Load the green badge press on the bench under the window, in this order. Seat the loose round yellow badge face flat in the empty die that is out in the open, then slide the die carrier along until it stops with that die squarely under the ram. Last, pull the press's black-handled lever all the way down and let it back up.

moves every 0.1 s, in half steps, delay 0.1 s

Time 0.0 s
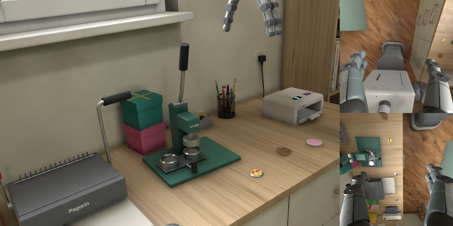C522 R546525445500600500556500417126t500425646i512574647m488574647e626490490 L625514362500600500444500583126t500575645i512426647m488426647e702484315

R504496499 L504498499
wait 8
R504502501500502500500
R508532506500510500500t500506500i500494500m500494500e489520523
R511564512500518500500t500512500i500489500m500489500e490534542
R513586517500526500500t500511500i500489500m500489500e497534546
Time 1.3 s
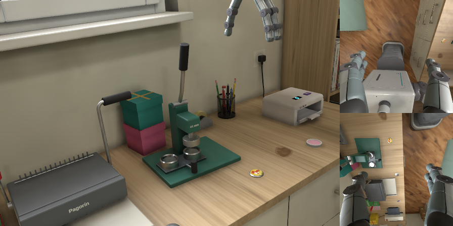C522 R547532446500600500550500413119t500431646i512567647m488567647e626494495 L625514362500600500444500583126t500575645i512426647m488426647e702484315

R513594519500530500500t500509499i500490499m500490499
R513596519500530500500t500507500i500489500m500489500
R515600519500530500500t500506500i500489500m500489500
R515596519500528502500t500506500i500488500m500488500
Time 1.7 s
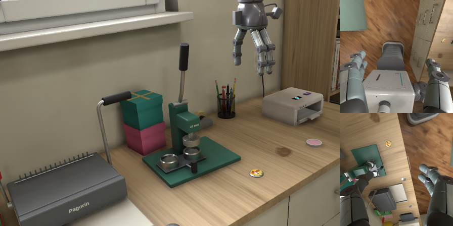C522 R549554451501600500529500404095t500442646i512554647m488554647e627499504 L625514362500600500444500583126t500575645i512426647m488426647e702484315

R513598519500528502500t500506500i500489498m500489498
R513600519500530500500t500507499i500489493m500489493
R513598519500530500500t500508499i500488487m500488487
R513596519500530500500t500509498i500489486m500489486
